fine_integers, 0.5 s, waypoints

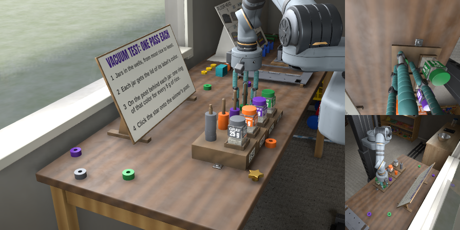R 455 -308 35, 0 0 -100, -69 -72 0, 43. Base. Camera 71 939 590, 43 -80 -42, -89 -46 -4
45539,-30807,3467,-29126,11742,-75,4339,0,0,0

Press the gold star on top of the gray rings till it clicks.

44907,-29158,14511,-29007,12081,-177,4940,0,-1,0
